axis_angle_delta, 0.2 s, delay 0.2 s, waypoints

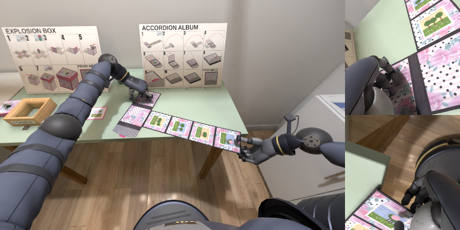R 331 -285 -5, 45 86 -23, -11 -20 -97, 18, tips 16 19 107, 18 61 108, 6 43 74, -10 40 66, -22 39 60. L 632 57 -3, 0 -3 -100, 26 97 -2, 27, tips 16 -18 106, 16 -76 107, 6 -44 74, -10 -40 67, -22 -39 60. Head -10 50. Camera 125 -13 469, 64 -11 -76, -17 -99 0

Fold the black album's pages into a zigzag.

right position: 0.1 0.1 0.3; rotation: -0.81 0.58 0.11 1.0; gripper: 1.5; thumb: 0.0 0.0 0.0; index: 0.0 -0.8 0.0; middle: 0.0 0.0 0.1; ring: 0.0 0.0 0.0; little: 0.0 0.0 0.0
left position: -0.1 0.0 -0.6; rotation: -0.49 0.48 0.73 0.7; gripper: 2.8; thumb: 0.1 0.2 0.1; index: 0.0 0.0 0.0; middle: 0.0 0.0 -0.2; little: 0.0 0.0 0.0
head: 0.6 -0.1
